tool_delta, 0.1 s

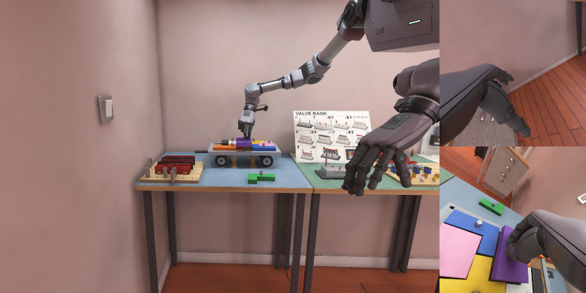R 147 283 1320, -6 100 0, -31 -2 -95, 5, tips 15 36 124, 21 55 125, 5 56 125, -12 43 56, -28 40 51. L 305 193 466, 3 100 -9, 99 -2 12, 96, tips 15 12 123, 26 -105 124, 5 -106 125, -16 -106 122, -40 -102 103. Base. Camera 415, 0 24 97, 100 0 0

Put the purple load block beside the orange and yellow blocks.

R500500506500500499495t502520492i499491496m500486492r500500500l500500500 L500500500
